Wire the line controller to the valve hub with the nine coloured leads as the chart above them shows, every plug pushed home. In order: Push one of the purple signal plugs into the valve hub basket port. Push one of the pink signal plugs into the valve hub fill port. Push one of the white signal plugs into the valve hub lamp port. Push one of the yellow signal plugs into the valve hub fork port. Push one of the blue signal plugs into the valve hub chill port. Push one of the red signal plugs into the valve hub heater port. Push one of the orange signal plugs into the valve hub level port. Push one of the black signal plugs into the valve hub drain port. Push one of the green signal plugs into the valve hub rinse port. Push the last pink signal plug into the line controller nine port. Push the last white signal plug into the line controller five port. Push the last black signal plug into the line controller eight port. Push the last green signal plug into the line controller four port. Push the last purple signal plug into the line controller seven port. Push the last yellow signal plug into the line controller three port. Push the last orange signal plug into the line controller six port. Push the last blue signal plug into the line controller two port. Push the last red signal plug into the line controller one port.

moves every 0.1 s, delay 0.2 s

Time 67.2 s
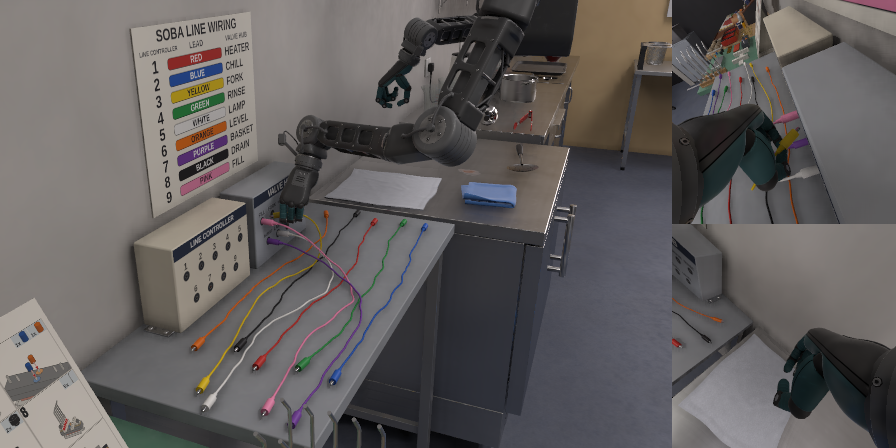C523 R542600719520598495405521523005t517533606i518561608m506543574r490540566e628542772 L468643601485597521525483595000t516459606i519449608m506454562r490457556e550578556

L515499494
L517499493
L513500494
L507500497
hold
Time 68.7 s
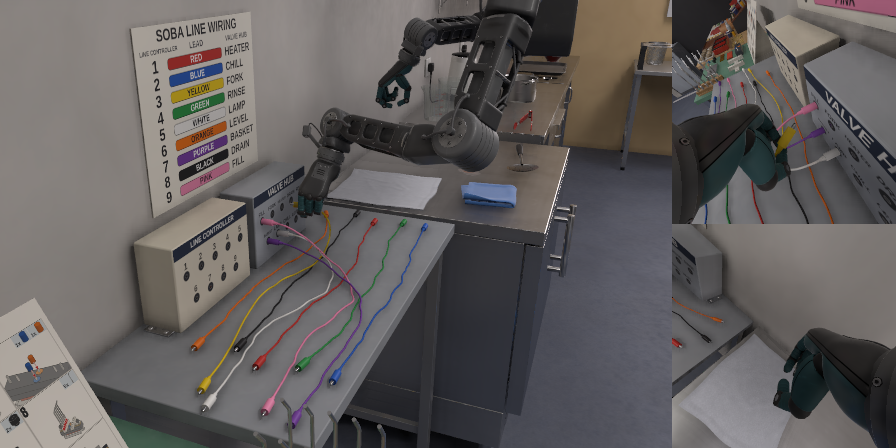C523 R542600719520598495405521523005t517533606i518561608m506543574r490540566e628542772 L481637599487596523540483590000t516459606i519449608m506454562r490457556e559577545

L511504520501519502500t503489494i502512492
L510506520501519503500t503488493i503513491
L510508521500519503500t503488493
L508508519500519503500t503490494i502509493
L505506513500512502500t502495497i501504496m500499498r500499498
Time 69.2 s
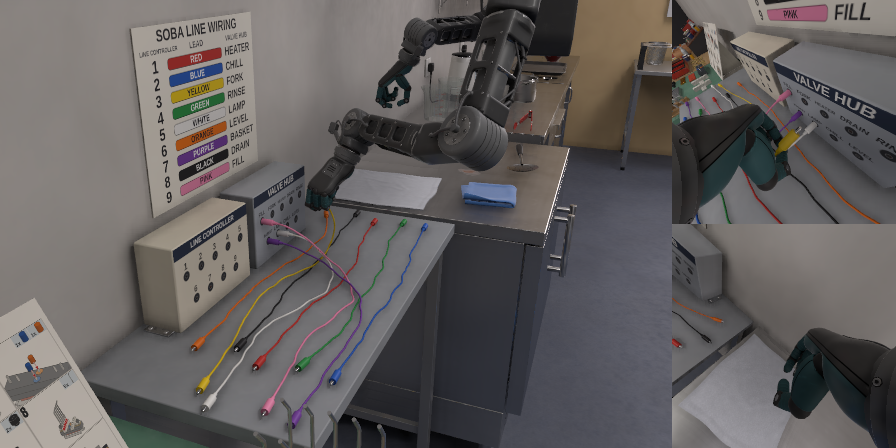C523 R542600719520598495405521523005t517533606i518561608m506543574r490540566e628542772 L488638609491596528569486571000t516459606i520450608m506454562r490457556e560575539

Lt502500499i501500499m500500498
Lm500501501r500501501
L500500500500500500500m500502504r500502503
Li500501499m500501505r500502504
L501504503500504501500t501500500m500501504r500501503
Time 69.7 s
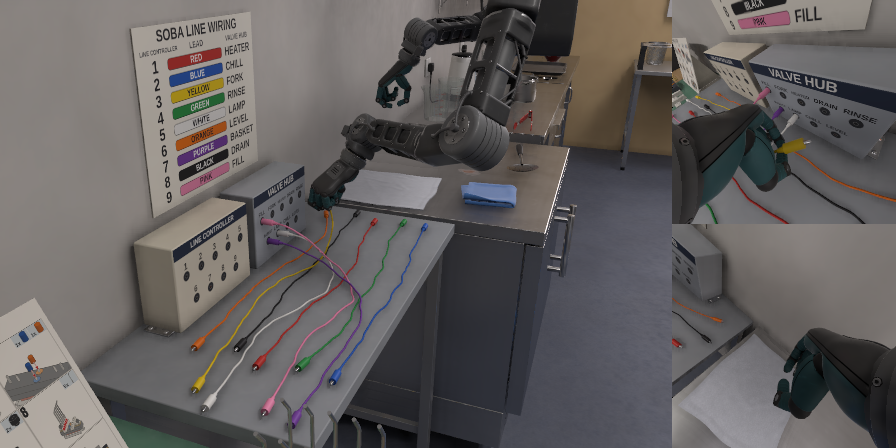C523 R542600719520598495405521523005t517533606i518561608m506543574r490540566e628542772 L490640615493596529580488558000t516459605i520448608m506455561r490456555e561575539

L502515510500515502500t501504500i500496500m500501504r500501504
L504527518500526503500t501510502i499488501m500500506r500501506
L505532522500532504500t500512502i498485501m500500506r500501506
L505533523501534505500t500510502i498489500m500500505r500501505
L505533523501534505500t500504499m500500503e487496503
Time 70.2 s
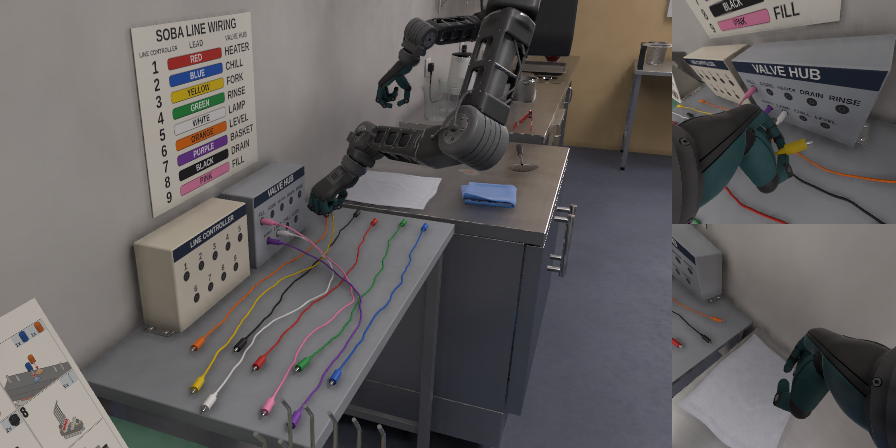C523 R542600719520598495405521523005t517533606i518561608m506543574r490540566e628542772 L491644617496596529588490547000t517462605i520446608m506457568r490459560e560574538

L505533523501533505500t500501499i499499500r500500501e483497507
L505532523501533505500
L505528520501530504500i500501500
L503516512501518502500t500499500
L500504505500507501500
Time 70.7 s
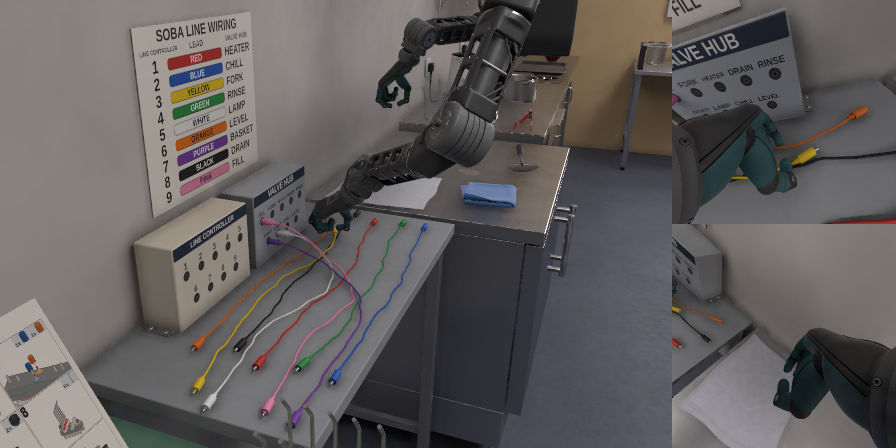C523 R542600719520598495405521523005t517533606i518561608m506543574r490540566e628542772 L494663630506596529599498486013t517473606i517433608m506456574r490460566e553573541

hold
L501497500
L500491500
L499484498t500496500i500505500
L498476495
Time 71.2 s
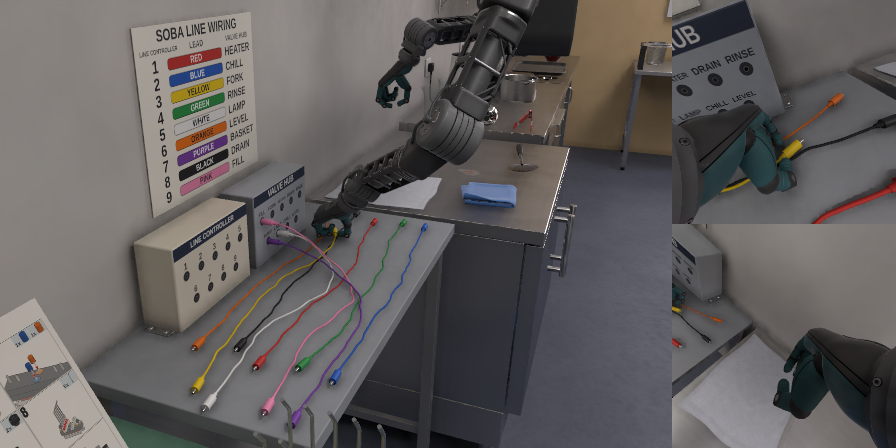C523 R542600719520598495405521523005t517533606i518561608m506543574r490540566e628542772 L495667633509596527595500470011t517472606i518434608m506456574r490460566e550573543

L497475491
L498483493t500499499i500502499r500500499
Lt500502500i500501500r500500499
Lt500500499i500503499
Lt500501500i500501500r500500501
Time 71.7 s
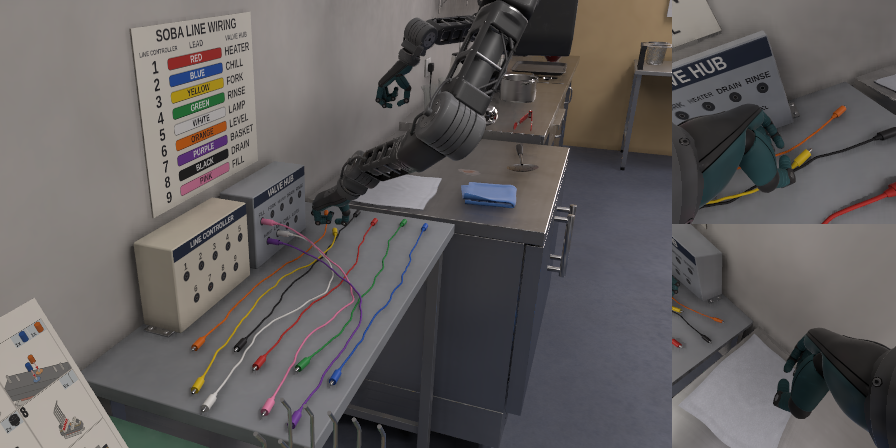C523 R542600719520598495405521523005t517533606i518561608m506543574r490540566e628541772 L494657630509596527595500470005t517468606i518438608m506456574r490460566e549568537

Lt500498500i500502499r500500501
L501503501500497500500t500499501i500499500
L502507502500493500500
L503511503500488500500
L503512503500485500500e516516513
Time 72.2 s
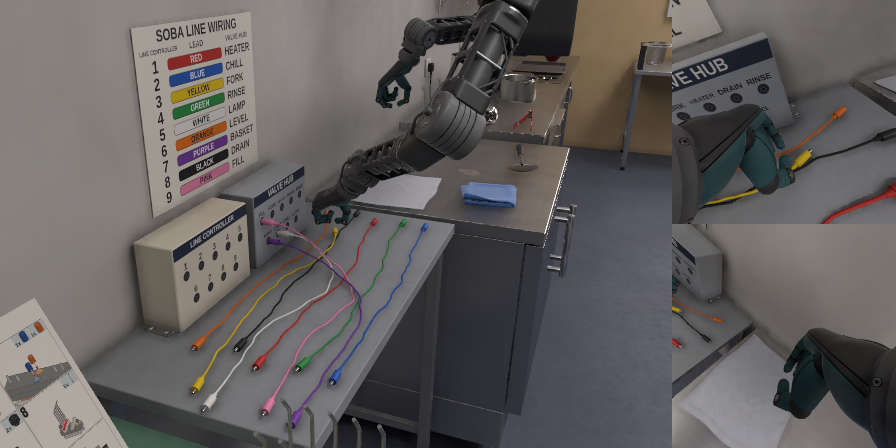C523 R542600719520598495405521523005t517533606i518561608m506543574r490540566e628542772 L494657630508596528596500471004t517468606i518440607m506456574r490460566e549569537

L503512502500483500500e517516515
L502512501500482500500e518516516
L502511500500485500500e515513514
L501509501500490501500
L499507500500495501500
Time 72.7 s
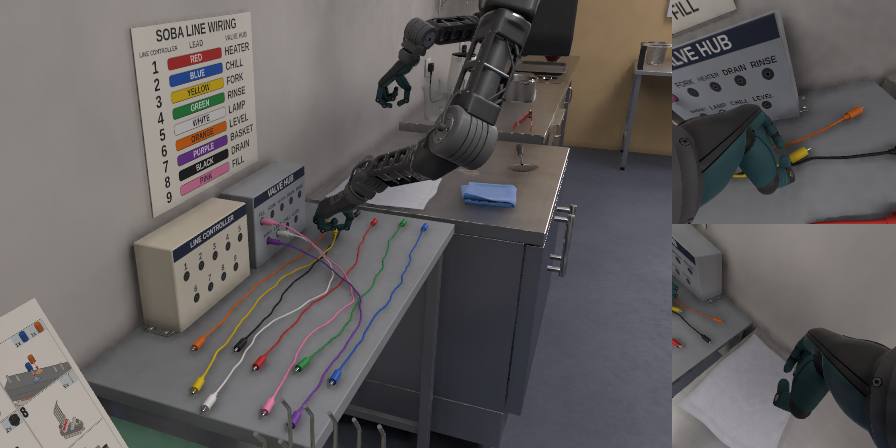C523 R542600719520598495405521523005t517533606i518561608m506543574r490540566e628542772 L495663631502596529600499496005t517467607i518439608m506456574r490460566e557576544

L500506500
L496506499
L491504500
L492502501
L498502501
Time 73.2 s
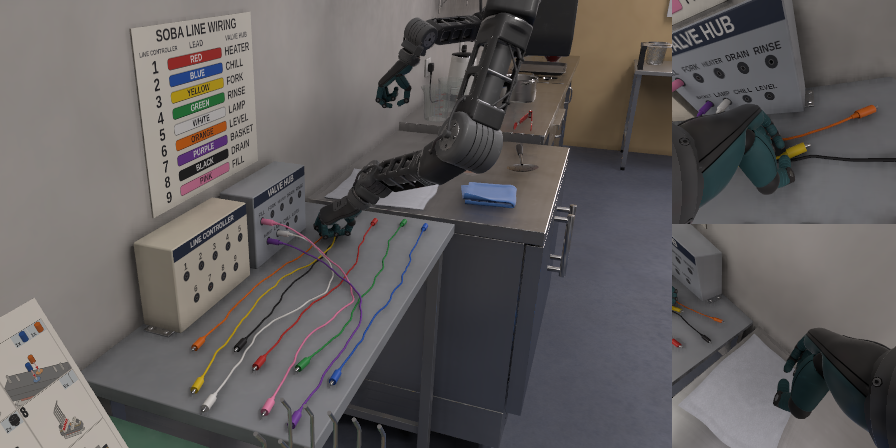C523 R542600719520598495405521523005t517533606i518561608m506543574r490540566e628542772 L495666631498596529600500506005t517467607i518439608m506456574r490460566e560579547

L502502500
L502502500t500498500i500502500
L501503500t500496500i501505500
hold
L501503500t500497501i501505500
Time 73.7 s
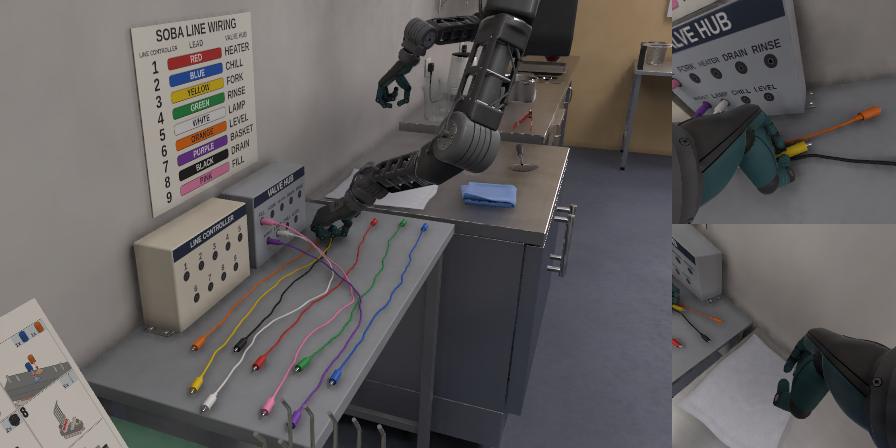C523 R542600719520598495405521523005t517533606i518561608m506543574r490540566e628542772 L493667632498596529600500506003t518466606i518439608m506456574r490460566e559579549

L502503500i500504500
L503503500t499502501i499500500
Lt500498499i500505498m500500499r500500498
L502500499t501493496i502509495m500500497r500500497
L502496499t501490495i502512493r500500497
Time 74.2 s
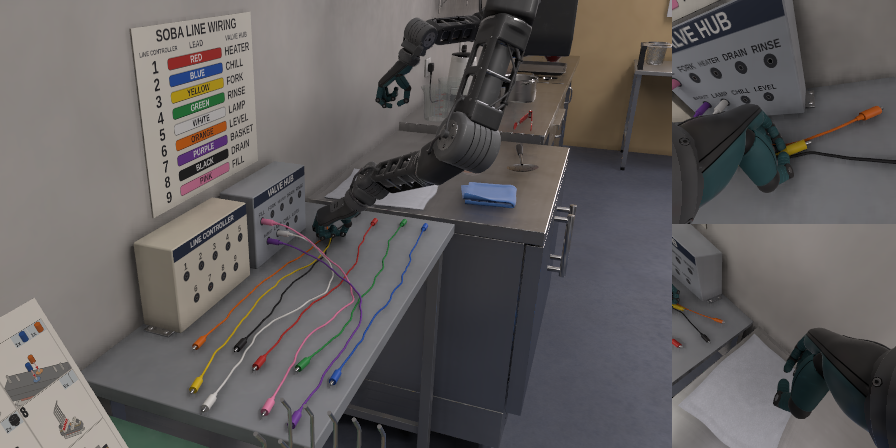C523 R542600719520598495405521523005t517533606i518561608m506543574r490540566e628542772 L494667632498596529600500506000t518463605i519444608m506456574r490460566e560580549

L502490500t501489495m500500497r500500497
L500484500t500491496i500509495m500500497r500500497
L500487500t501495498i498505498m500500497r500500497
L500494500m500500497r500500497
Lm500500497r500499497
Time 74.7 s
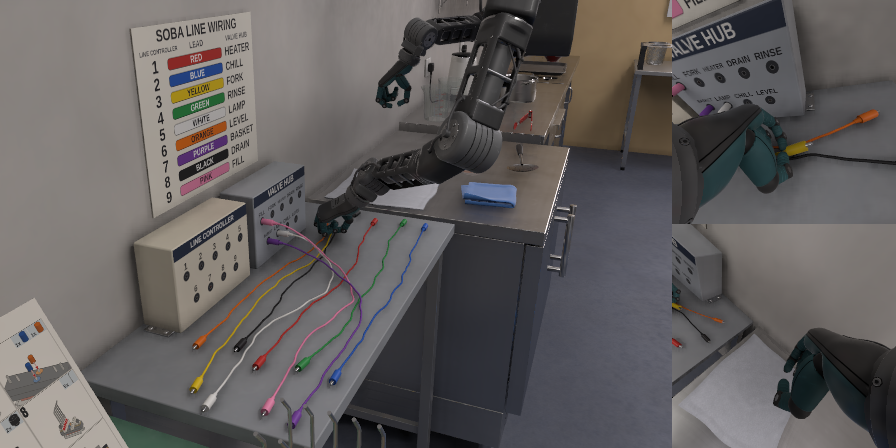C523 R542600719520598495405521523005t517533606i518561608m506543574r490540566e628542772 L494664632498596529600500506000t517462606i521447607m506456570r490460562e560579547

Lm500500497r500499497
Lm500500497
L500497499500499500500
L500489498500495499500m500499498r500499499
L499480496500490498500e500498496
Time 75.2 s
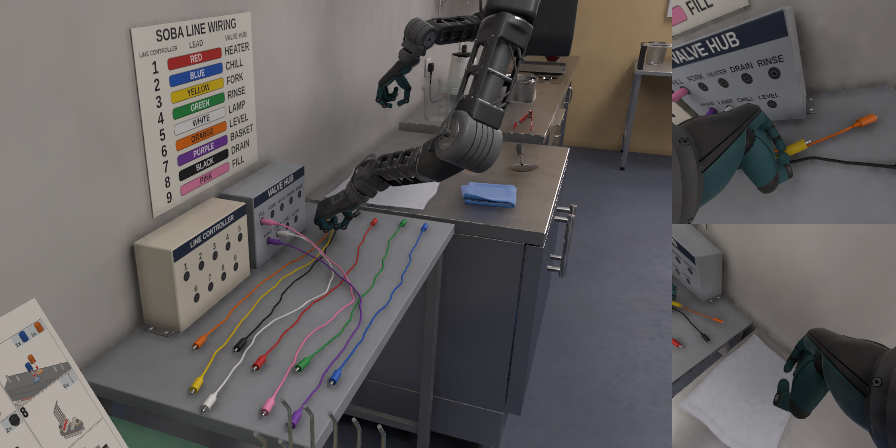C523 R542600719520598495405521523005t517533606i518561608m506543574r490540566e628542772 L494662632498596529600500506000t517463606i519447607m506456565r490459557e560578546

L498473492500484496500e501498496
L496469486500479495500t501494497r500499499e503499496
L496471479499476494500t501493496i501507496e506500497
L494475474499475495500t502491496i502508496e505501497
L492480470499475495500t502490495i502509495e504500498
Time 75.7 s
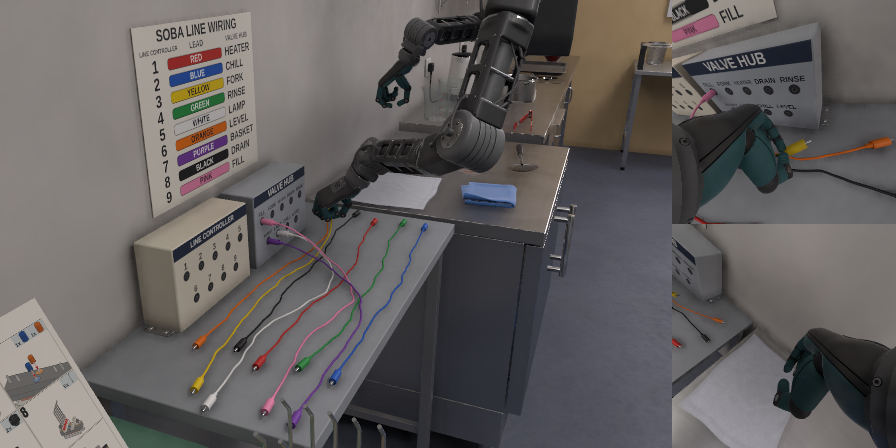C523 R542600719520598495405521523005t517533606i518561608m506543574r490540566e628541772 L493653629497596529597497522000t517463606i519447607m506455563r490458556e561578544

L490485467499475495500t502489494i502510494e503500498
L489488466499475494500t502487493i500512493e502500500
L488491466499475494500m500500499e500501502
L486494466499475495500e498502504
L484497468499476495500t502489494i502510494e496502506
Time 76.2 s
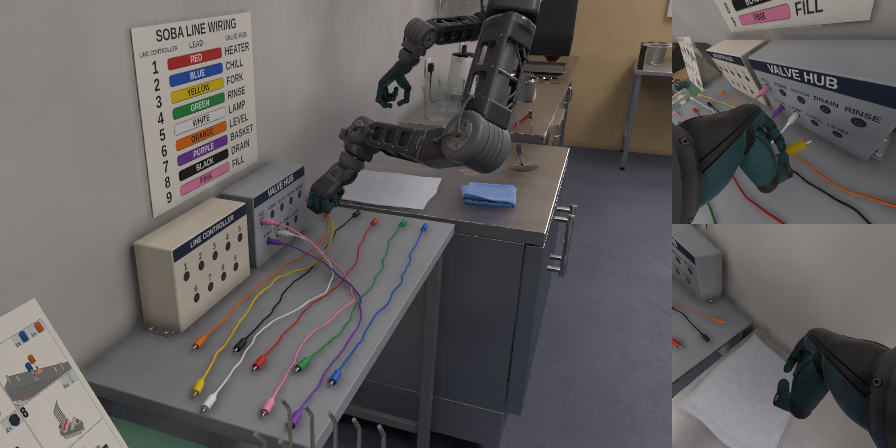C523 R542600719520598495405521523005t517533606i518561608m506543574r490540566e628541772 L489642613493596526575488565000t517462606i519447608m506455563r490457555e563578543

L482499472500478495500t501493496i500507496
L481501478500480496500t501493497i501506497
L481502486499485497500
L483503495499490498500
L485501501500495499500
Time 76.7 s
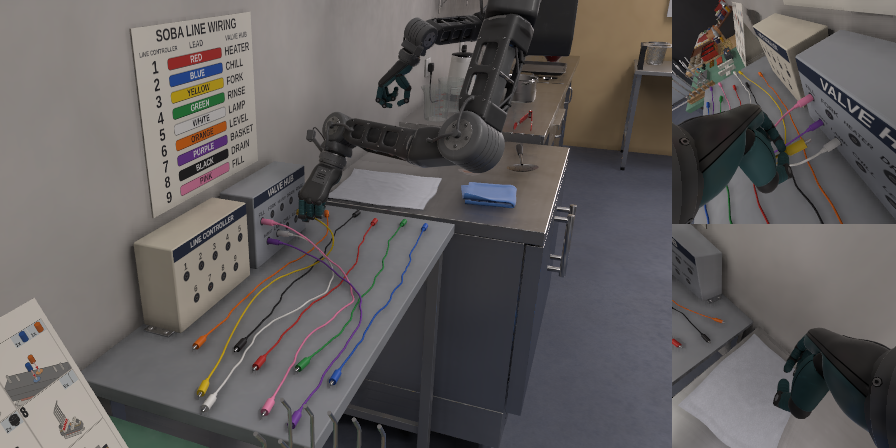C523 R542600719520598495405521523005t517533606i518561608m506543574r490540566e628541772 L481640598492597523543483589000t517463607i519447608m507455562r490457555e560579546

L488500503
L493499503
L498500502499500500500
hold
L500500500
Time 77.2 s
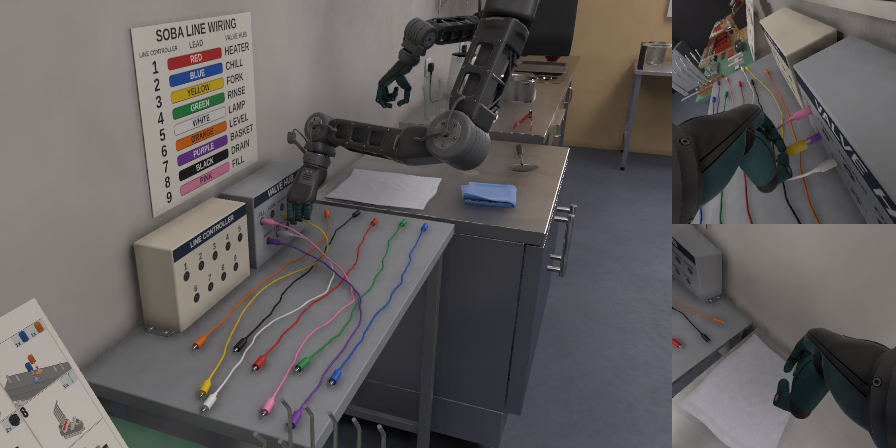C523 R542600719520598495405521523005t517533606i518561608m506543574r490540566e628542772 L474641597492597522533482593000t517463607i519447609m507455562r490457555e556579552

hold
L496501500
L492502502500500499500
L489501504
L490500504
